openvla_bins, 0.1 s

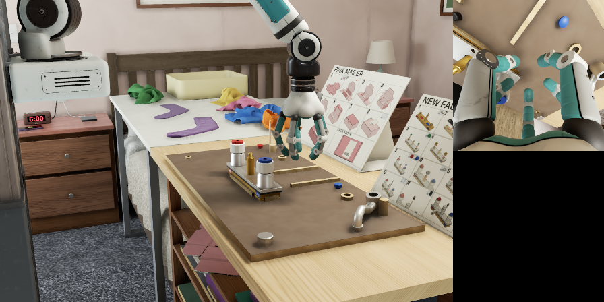R 184 0 1267, 2 97 26, 8 25 -96, 55, tips 0 -35 146, 34 -11 147, 21 29 147, -21 29 147, -33 -10 147. Base. Camera 457, -2 -97 -26

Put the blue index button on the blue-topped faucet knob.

143 134 134 128 128 128 89 128 128 128 128 128 128 128 128 128 128 128 128 128 128 128 128 128 128
